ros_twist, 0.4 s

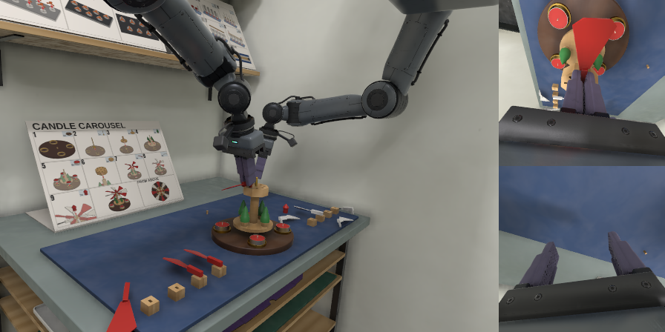R 518 -234 970, 14 10 -98, -57 82 0, 74. L 345 39 1021, 1 -32 -95, 100 2 0, 7. Base. Camera -136 644 1203, 61 -77 -19, -77 -63 7

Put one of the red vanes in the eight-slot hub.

right_twist: {linear: {x: 0.000, y: 0.000, z: 0.000}, angular: {x: 0.00, y: 0.00, z: 0.00}}
right_gripper: {position: 0.074}
left_twist: {linear: {x: 0.000, y: -0.001, z: -0.016}, angular: {x: 0.00, y: 0.00, z: 0.00}}
left_gripper: {position: 0.000}
cmd_vel: {linear: {x: 0.000, y: 0.000}, angular: {z: 0.000}}
